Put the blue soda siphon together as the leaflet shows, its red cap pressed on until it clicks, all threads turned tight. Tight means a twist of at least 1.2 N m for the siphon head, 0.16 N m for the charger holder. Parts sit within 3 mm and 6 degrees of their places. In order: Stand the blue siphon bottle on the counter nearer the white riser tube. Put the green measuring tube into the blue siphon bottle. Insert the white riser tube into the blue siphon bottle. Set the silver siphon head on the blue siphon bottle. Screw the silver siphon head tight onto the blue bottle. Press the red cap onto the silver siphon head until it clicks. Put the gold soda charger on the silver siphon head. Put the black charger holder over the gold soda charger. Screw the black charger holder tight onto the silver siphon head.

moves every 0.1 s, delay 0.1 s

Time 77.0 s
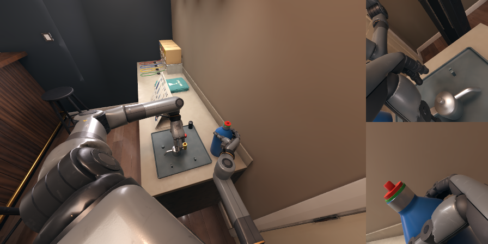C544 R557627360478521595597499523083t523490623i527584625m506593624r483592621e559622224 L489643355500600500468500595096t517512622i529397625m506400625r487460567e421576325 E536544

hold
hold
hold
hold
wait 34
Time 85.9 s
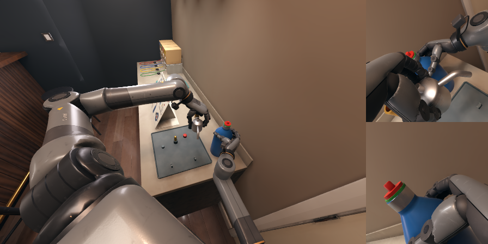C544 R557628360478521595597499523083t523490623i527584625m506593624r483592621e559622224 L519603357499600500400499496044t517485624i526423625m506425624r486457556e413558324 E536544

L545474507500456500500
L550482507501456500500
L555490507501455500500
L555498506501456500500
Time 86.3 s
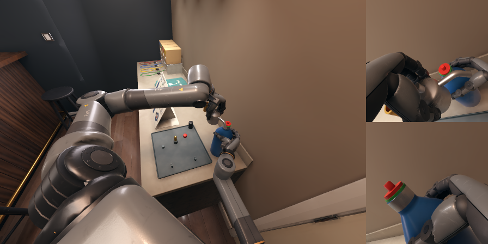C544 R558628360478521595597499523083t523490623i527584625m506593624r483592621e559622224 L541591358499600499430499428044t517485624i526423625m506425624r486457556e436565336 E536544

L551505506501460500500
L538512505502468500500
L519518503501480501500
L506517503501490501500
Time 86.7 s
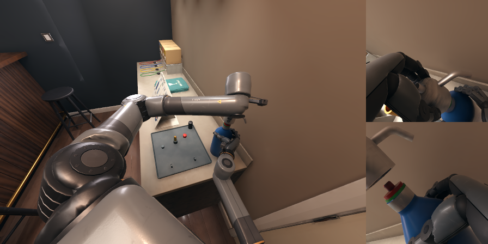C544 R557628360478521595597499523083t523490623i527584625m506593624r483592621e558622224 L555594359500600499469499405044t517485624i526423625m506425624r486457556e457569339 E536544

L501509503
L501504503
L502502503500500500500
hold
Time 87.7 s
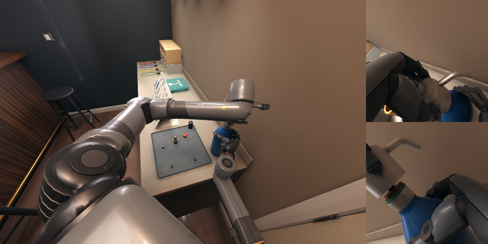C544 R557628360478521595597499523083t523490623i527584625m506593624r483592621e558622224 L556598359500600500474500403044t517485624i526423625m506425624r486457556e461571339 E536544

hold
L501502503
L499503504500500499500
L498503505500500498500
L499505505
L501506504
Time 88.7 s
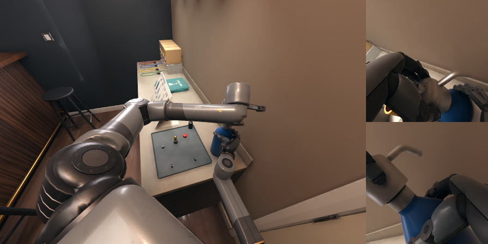C544 R557627360478521595597499523083t523490623i527584625m506593624r483592621e558622224 L554600360502600501474501403044t517485624i526423625m506425624r486457556e458573338 E536544

L502508503
L501507503
L501507503
L502507503
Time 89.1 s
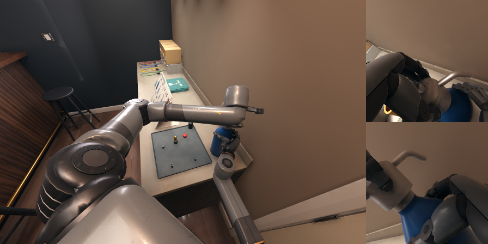C544 R557627360478521595597499523083t523490623i527584625m506593624r483592621e558622224 L554603360502600501474501403044t517484624i526422625m506425625r486457556e458573338 E536544

hold
L502501503
hold
hold
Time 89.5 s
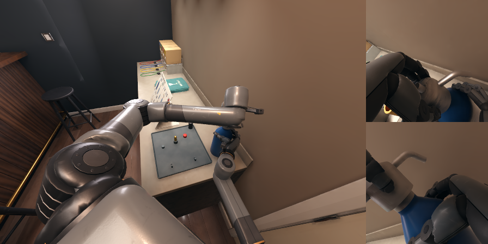C544 R558628360478521595597499523083t523490623i527584625m506593624r483593621e559622224 L555603360502600501474501403044t517484624i526422624m506425624r486457556e458573338 E536544

hold
hold
hold
L502503503500506500500
L502503503500513500500
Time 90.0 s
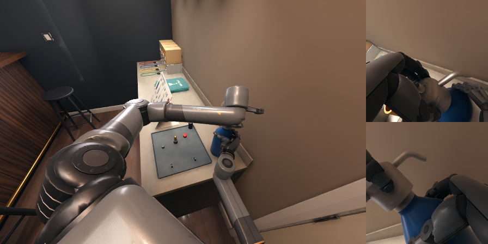C544 R557627360478521595597499523083t523490623i527584625m506593624r483592621e558622224 L555603360502600501474501403044t517485624i526423624m506425624r486457556e458573338 E536544

L502503503499521500500i498524494m500519494
L503503503499528500500
L503503503499535500500
L503503503499540500500
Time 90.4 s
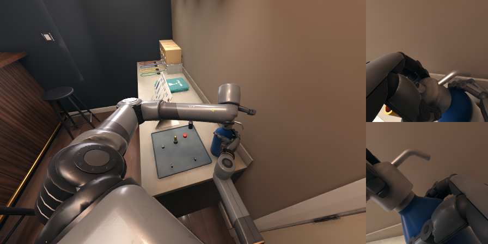C544 R558628360478521595597499522083t523490623i527584625m506593624r483593621e559622224 L555603361502600500447501415044t518484624i526422624m506425624r486457556e451572338 E536544

L503504503499541500500e483488500
L503504502500541500500e490487501
L503503502500537500500
L503503502499532500500t503459486
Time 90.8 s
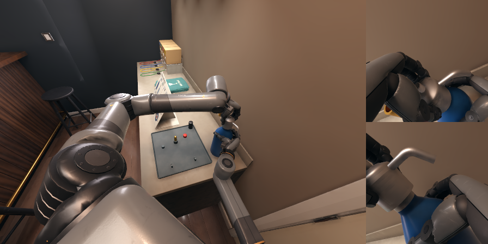C544 R558628360478521595597499522083t523490623i527584625m506593624r483593621e559622224 L555603361501600499408501461044t518484624i526422624m506425624r486457556e444567338 E536544

L503503502499524500500
L502504502499517500500t502468492i499518497m500514496
L502504502499509500500t501489499i500506499m500505499
Lt501500500i500499500m500499500
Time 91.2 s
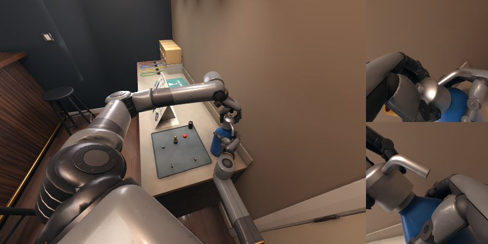C544 R558628360478521595597499522083t523490623i527584625m506593624r483593621e559622224 L555603361502600498400501497044t517484624i526422625m506425625r486457556e446566339 E536544

L502504502500501501500t501501500i500499500m500499500
Lt500501500i500498500m500498500
Lt500501500i500498500m500498500
Lt500505500i501494500m500495500r500501502
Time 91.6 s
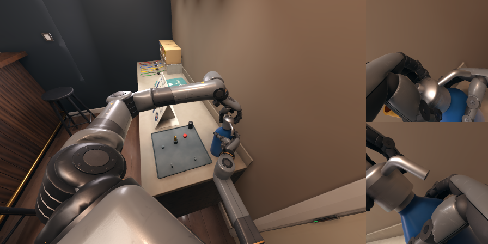C544 R558628360478521595597499522083t523490623i527584625m506593624r483593621e558622224 L556604361501600499400501500050t517488624i527420625m506423625r486457556e446566339 E536544

Lt500510499i501489500m500489499r500501505
Lt500514499i501485500m500485499r500501505
Lt500514500i501485500m500484500r500501505
Lt500508500i501491500m500490500r500501505
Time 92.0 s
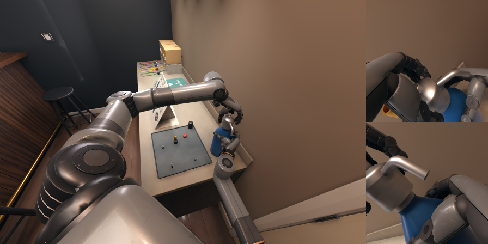C544 R557628360478521595597499522083t523490623i527584625m506593624r483593621e558622224 L555604361501600498400501500069t517496623i528410625m506412624r487458560e446566339 E536544

Li500498500r500501505
Lm500499500r500501504
hold
L502500503
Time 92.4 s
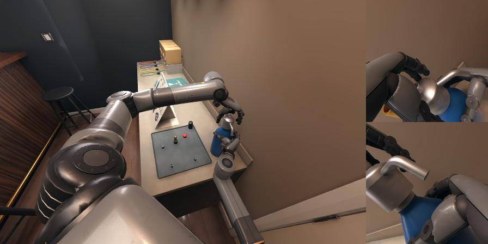C544 R557628360478521595597499522083t523490623i527584625m506593624r483593621e558622224 L555604361501600498400501500085t517504623i528402625m506403624r487459566e446566339 E536544

L502489503
L501477504
L500468506501502500500
L499465511503506501500
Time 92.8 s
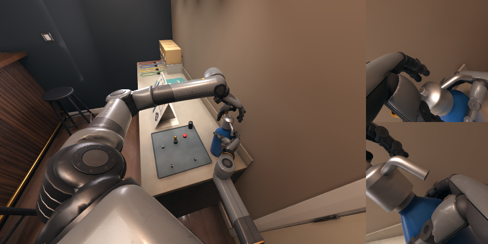C544 R557628360478521595597499522083t523490623i527584625m506593624r483593621e558622224 L555598361501600498400501500085t517504623i528403625m506403624r487460567e446564339 E536544

L494476523508516502500
L490490534513526503500
L488498539514529504500
L487499538514528503500
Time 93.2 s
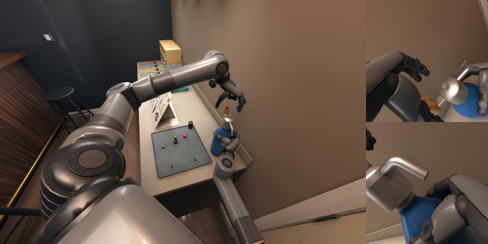C544 R557628360478521595597499522083t523490623i527584625m506593624r483593621e558622224 L552587369500599511403497523085t517504623i528402625m506403624r487460567e450559341 E536544

L490501530512522502500
L494501521508516502500
L498502512504508502500
hold
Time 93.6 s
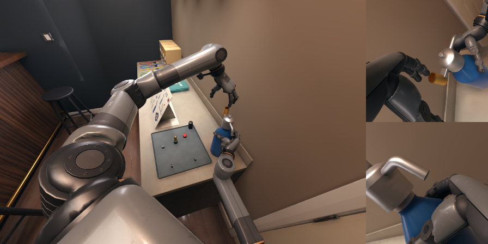C544 R558628360478521595597499522083t523490623i527584625m506593624r483593621e559622224 L547586382503596527416487553085t517504623i528402625m506403624r487460567e454557341 E536544

L502502504500500500500
hold
hold
L501506503
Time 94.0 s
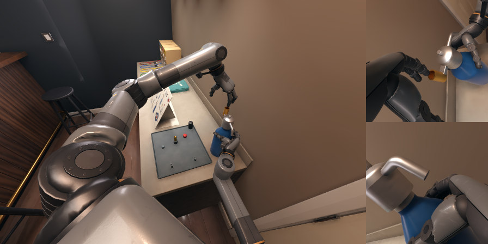C544 R558628360478521595597499522083t523490623i527584625m506593624r483593621e558622224 L546586382503596529417486555085t517504623i528402625m506403624r487460567e454557341 E536544

L500510503
L501511504501500501500
L502510504
L502508503
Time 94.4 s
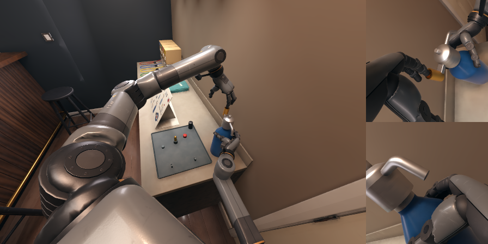C544 R558628360478521595597499522083t523490623i527584625m506593624r483593621e559622224 L546588383503596529417486554085t517504623i528402625m506403624r487460567e453558341 E536544

L503506503499500500500
L508504502
L515503501e510498501
L524502496e514496501
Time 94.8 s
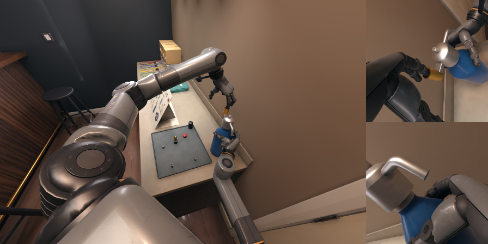C544 R558628360478521595597499522083t523490623i527584625m506593624r483593621e559622224 L547590382503596529417486554085t517504623i528404625m506403624r487460567e454558341 E536544

L531503489
L531503476i500496499
L524502465i501493498
L509502458
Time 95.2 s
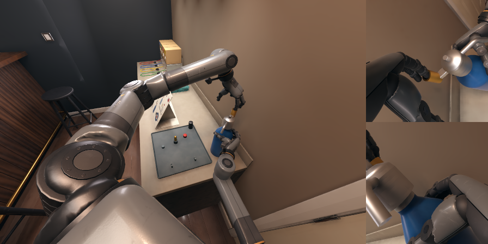C544 R558627360478521595597499522083t523490623i527584625m506593624r483593621e558622223 L557590376502596529417485554083t517504623i528408626m506403624r487460567e460558341 E536544

L493503458i501493498
L478503466
L467503476i500497500
L460502490
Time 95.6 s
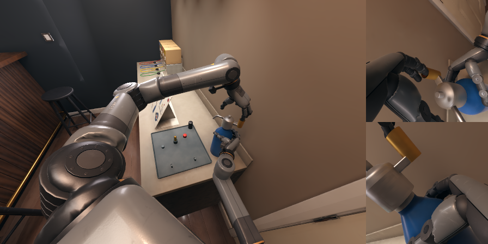C544 R557627360478521595597499522083t523490623i527584625m506593624r483593621e558622224 L555590359503595530417485554086t517504623i528400624m506403624r487460567e452559341 E536544

L458502505i500501501
L463503521i500503501e468489491
L472503534i499506501
L485502544i499508502
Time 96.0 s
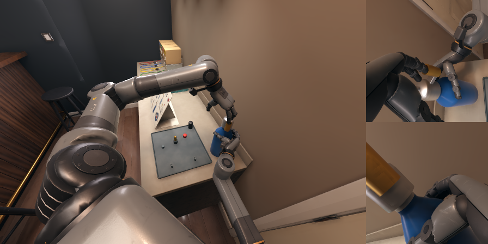C544 R557628360478521595598499522083t523490623i527584625m506593624r483593621e558622224 L538590359503595530417486554089t517504623i529395623m506403624r487460567e435557337 E536544

L500502550i499509502
Rt496543502r500494500 L518503548i499508502
L533503540
L543503526
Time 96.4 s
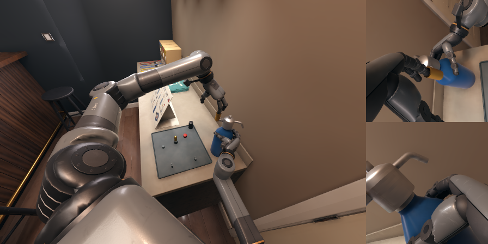C544 R558628360479521596598499522083t524490623i527585625m506594625r483593621e559622224 L536590376503596528418486555085t517504623i528404625m506403624r487460567e441557339 E536544

R504517500 L548502511
L546502494i500498499
R504516501 L540502480i500495499
L529502467i501492498
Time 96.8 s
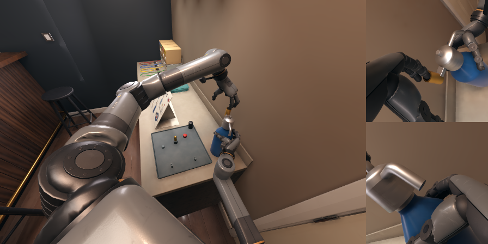C544 R558628360479521596598499522083t524490623i527585625m506594625r483593621e558622224 L552591380502596529418486555081t517504623i527411626m506403624r487460567e458559341 E536544

R504516501 L516503459i501489498e495501500
L498503457i501490498
L482503461i501493499
L469503472
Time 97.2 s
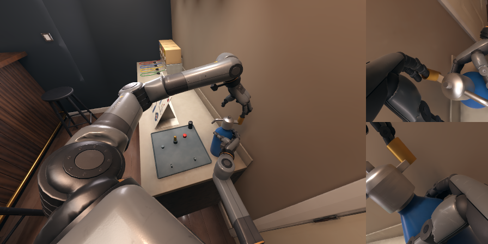C544 R557627360478520595597499522083t524490623i527585625m506593625r483593621e558622224 L558590364502595530417485554085t517504623i528402624m506403624r487460567e456559341 E536544

L461503486i500498500
L459503502
L462502517i500503501
L470502531i499505501
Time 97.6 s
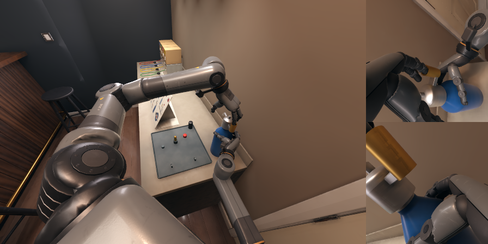C544 R557627360478521595597499522082t524490623i527585625m506593625r483593621e558622224 L543591356503595530417486554089t517504623i529396623m506403624r487460567e439558338 E536544

L480503542i499508502
L497503548i499510502e511499504
L513502549i499510502e527501509
L529502541e539503511
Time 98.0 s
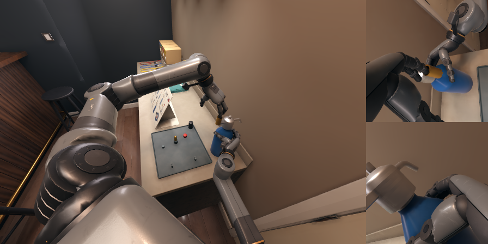C544 R558628360479521596598499522082t524491623i527585625m506594625r483593621e559622224 L534591373503596529418486555085t517504623i528402625m506403624r487460567e440558338 E536544

L540503530
R504517500 L546503514
L547502499i500499500
L542502483i500496500
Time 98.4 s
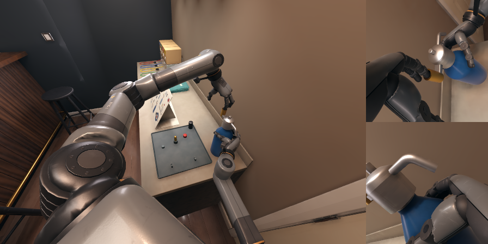C544 R558628360479521596598499522082t524491623i527585625m506594625r483593621e558622224 L547591381503596528418486555082t517504623i528408625m506403624r487460567e454559341 E536544

R504517501 L533502471i501493499
L518503461i501490499
R504516501 L503503455i501490498e482502499
L485503460i501493498
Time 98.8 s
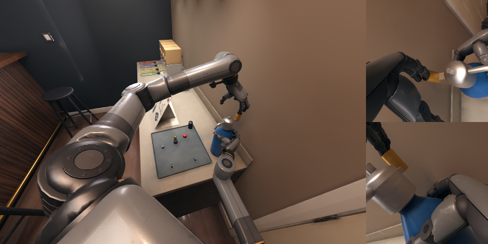C544 R557628360478520595597499522082t524490623i527585625m506594625r483593621e558622223 L560591370502595530417485554084t517504623i528406625m506403624r487460567e460560341 E536544

L472502469
R505516501 L463503483
L459503497
L460503513i500502501
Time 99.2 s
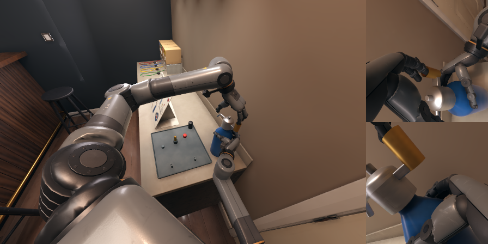C544 R557628360478521595597499522082t524490623i527585625m506594625r483593621e558622224 L549591356503595530417486554087t517504623i529398623m506403624r487460567e445560340 E536544

L466503526i500504502
L477503534i499507502
L489503537i499510503
L498503532i499511502
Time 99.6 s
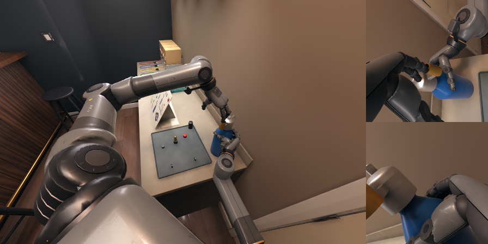C544 R558628360479521596598499522082t524491623i527585625m506594625r483593621e559622224 L534592363503596529417486555089t517504623i529395623m506403624r487460567e433558336 E536544

L504502524i499509502
L505502515i499508501
hold
Li499506501
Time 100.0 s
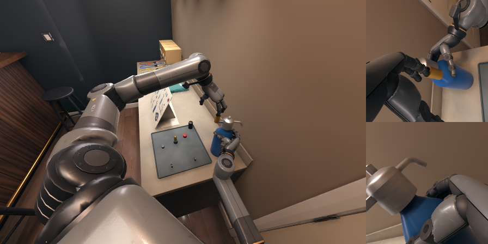C544 R557628360479521596598499522082t524491623i527585625m506594625r483593621e558622224 L533592372503596529418486555085t517504623i528402625m506403624r487460567e436558337 E536544

hold
L502501505500499500500t500501500i500503501m500498500
L503494504500497500500t500503500i500501501m500496500
L505488503499493499500i500500501
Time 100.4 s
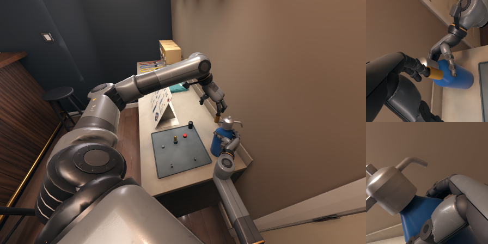C544 R558628360479521596598499522082t524491623i527585625m506594625r483593621e558622224 L533591372502596529417486554086t517505623i528403625m506402625r487460567e436558337 E536544

L513492500496482498500i500498501m500498500e499495500
L521500496493470496500i500496499e499496500
L525503494492463495500e500500500
L526504492492460495500i500498499
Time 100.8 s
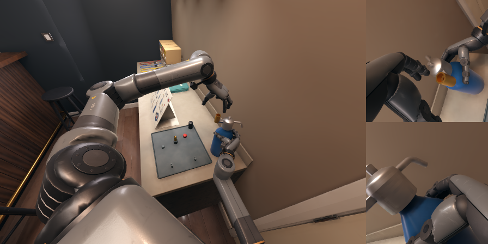C544 R558628360478521595597499522082t524491623i527585625m506594625r483593621e559622224 L539588370498597522403492525091t517507623i528401626m506399625r487460567e436556337 E536544

L527504492491459495500
L527504492491459494500i500499500
L526504493492461494500
L522506494493465495500
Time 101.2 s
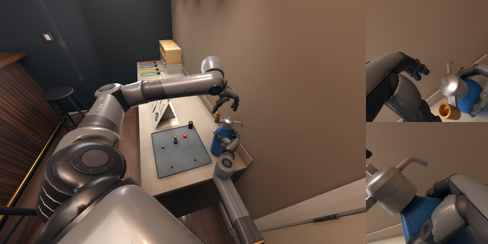C544 R558628360478521595597499522082t524491623i527585625m506594625r483593621e559622224 L549589365497600508407500464092t517507623i529399625m506399625r487460567e440559338 E536544

L516516497494475497500
L510526500497486498500
L504532502
L502532503499499500500
